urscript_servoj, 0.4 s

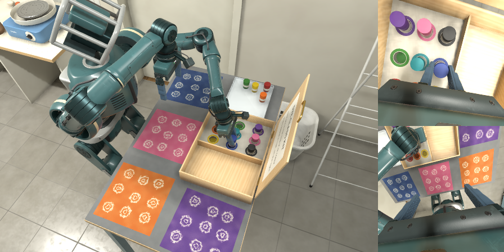R joints 140 16 -97 86 -42 101 -109, 352 -24 405, 0 0 -100, 0 -100 0, 110. L joints 100 18 -112 83 -97 64 -111, 570 63 73, 33 0 -94, 1 -100 0, 32. Torso joints 355. Base. Camera 710 -641 1091, -27 55 -79, 92 38 -5
servoj([2.4494, 0.2820, -1.6933, 1.4981, -0.7361, 1.7578, -1.8956]) # right
rq_move(0) # right
servoj([1.7504, 0.3093, -1.9626, 1.4539, -1.6858, 1.1227, -1.9356]) # left
rq_move(182) # left
set_torso([0.355])
set_base([0.000, 0.000, 0.0000])

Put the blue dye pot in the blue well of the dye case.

servoj([1.7376, 0.3069, -1.9687, 1.4504, -1.6972, 1.1119, -1.9304]) # left
rq_move(200) # left
